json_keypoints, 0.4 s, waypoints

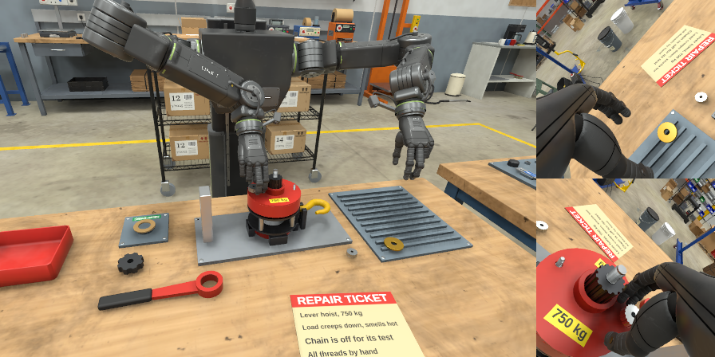R 450 -39 139, 1 0 -100, 100 0 1, 36, tips 12 16 104, 20 63 105, 5 67 106, -8 34 56, -18 33 50. L 523 289 192, 0 0 -100, -98 17 0, 60, tips 12 -3 105, 20 -76 106, 5 -75 106, -8 -34 56, -18 -33 50. Base. Camera 1068 -187 508, -84 24 -49, 25 97 4
{"right": {"points": [449.6, -38.6, 259.4, 422.0, -38.7, 139.2, 478.4, -38.9, 139.5], "thumb": [12.2, 16.1, 104.2], "index": [20.0, 62.8, 105.2], "middle": [5.4, 67.2, 105.9], "ring": [-8.2, 33.7, 55.5], "little": [-18.1, 32.7, 49.8]}, "left": {"points": [523.1, 288.5, 312.5, 483.7, 295.6, 192.5, 562.7, 281.8, 192.5], "thumb": [12.2, -2.7, 104.9], "index": [20.0, -75.7, 105.8], "middle": [5.1, -75.3, 105.5], "ring": [-8.3, -33.5, 55.6], "little": [-18.1, -32.9, 49.6]}, "base": [0.0, 0.0, 0.000]}

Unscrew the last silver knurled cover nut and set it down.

{"right": {"points": [461.7, -50.3, 260.0, 435.3, -50.3, 139.9, 489.2, -50.4, 140.1], "thumb": [12.4, 15.7, 104.2], "index": [19.8, 63.0, 105.0], "middle": [5.4, 62.2, 104.8], "ring": [-8.2, 33.8, 55.1], "little": [-17.7, 33.0, 48.9]}, "left": {"points": [521.9, 287.9, 313.2, 482.6, 295.0, 193.2, 561.5, 281.1, 193.3], "thumb": [12.1, -3.0, 104.9], "index": [20.0, -75.8, 105.8], "middle": [5.0, -75.5, 105.5], "ring": [-8.4, -33.6, 55.1], "little": [-17.9, -32.9, 49.6]}, "base": [-0.1, 0.1, 0.000]}
